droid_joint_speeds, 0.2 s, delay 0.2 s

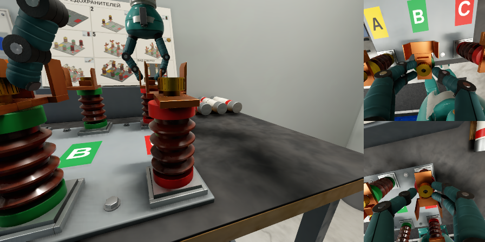R joints 122 56 -79 82 -77 95 -19, 573 -146 148, 0 -1 -100, -31 -95 1, 28, tips 0 -23 145, 12 22 147, -12 22 147. L joints 132 53 -79 123 -68 84 -13, 350 36 148, -1 1 -100, -36 -93 -1, 29, tips 0 24 145, 12 -22 147, -12 -22 146. Torso joints 391. Base. Camera 180 -43 142, 85 -44 -29, -46 -89 0

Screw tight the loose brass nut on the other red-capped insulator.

[0.02, 0.00, 0.01, -0.01, 0.00, 0.01, 0.00, 0.77, 0.000, 0.000, 0.000, 0.000, 0.000, 0.000, 0.000, 0.000, 0.000, 0.33, 0.06, -0.30, -0.05, 0.20, -0.20, 2.03, 0.77, 0.000, 0.000, 0.000, 0.000, 0.000, 0.000, 0.000, 0.000, 0.000, -0.006, 0.000, 0.000, 0.00]
